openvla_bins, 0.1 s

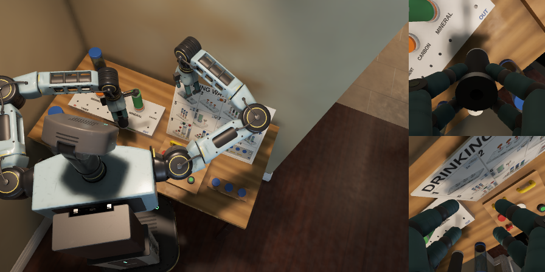R -69 -183 1193, -7 41 91, 52 79 -32, 38, tips 19 -27 131, 19 28 131, -19 27 131, -19 -27 131. L -333 -89 1222, -7 42 90, 34 86 -38, 18, tips 19 17 130, 19 -18 130, -19 -15 130, -19 14 130. Base. Camera 1322, 8 -41 -91

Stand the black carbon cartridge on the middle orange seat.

128 128 128 128 128 128 87 128 128 128 128 128 128 128 128 128 128 128 128 123 111 135 128 126 124 8 128 128 128 128 128 128 128 128 128 128 128 128 128 128 128
